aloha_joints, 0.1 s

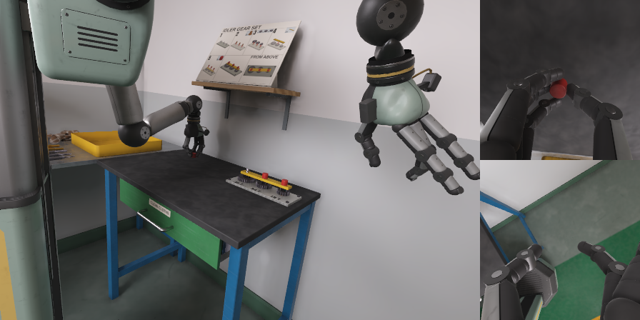R joints 119 87 -115 126 -73 -14 -138, 478 -425 1066, 42 -3 -91, -9 -100 -1, 50, tips 0 -35 145, 23 102 129, 0 33 147, -23 103 129. L joints 9 -2 39 104 -19 -108 -2, 445 454 858, 7 2 -100, -94 -32 -7, 19, tips 0 17 145, 23 -4 146, 0 -20 147, -23 -2 146. Torso joints 815. Base. Camera 36 -644 1153, 51 82 -25, 86 -49 11
[0.165, -0.028, 0.684, 1.824, -0.332, -1.883, -0.035, 0.15, 0.000, 0.017, 0.145, 0.023, -0.004, 0.146, 0.000, -0.020, 0.147, -0.023, -0.002, 0.146, 2.068, 1.520, -2.007, 2.206, -1.281, -0.246, -2.400, 0.39, 0.000, -0.035, 0.145, 0.023, 0.102, 0.129, 0.000, 0.033, 0.147, -0.023, 0.103, 0.129, 0.815, 0.000, 0.000, 0.000]

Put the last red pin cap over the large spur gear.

[0.166, -0.042, 0.626, 1.834, -0.322, -1.890, 0.014, 0.03, 0.000, 0.013, 0.143, 0.023, -0.004, 0.146, 0.000, -0.012, 0.145, -0.023, -0.002, 0.146, 2.068, 1.521, -2.007, 2.206, -1.281, -0.246, -2.400, 0.39, 0.000, -0.034, 0.145, 0.023, 0.103, 0.129, 0.000, 0.033, 0.147, -0.023, 0.103, 0.129, 0.815, 0.000, 0.000, 0.000]
